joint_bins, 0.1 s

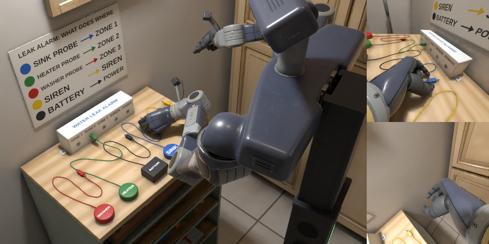R joints 81 91 -91 125 -144 78 -39, 490 -359 225, 67 18 -72, 26 -97 0, 12, tips 15 27 124, 15 66 125, 6 44 74, -10 40 66, -22 39 60. L joints -35 45 -41 48 -32 -91 153, 567 -109 19, 71 -18 -68, -32 -95 -8, 13, tips 15 -27 125, 16 -66 125, 6 -44 74, -10 -40 66, -22 -39 60. Torso joints 626. Base. Camera -196 806 1072, 41 -62 -67, -85 -53 -2

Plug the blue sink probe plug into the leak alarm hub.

128 128 128 128 128 128 128 33 128 128 128 128 128 128 128 128 128 128 128 128 128 128 128 128 128 128 127 128 129 129 34 128 128 128 128 128 128 128 128 128 128 128 128 128 128 128 128 128 128 128
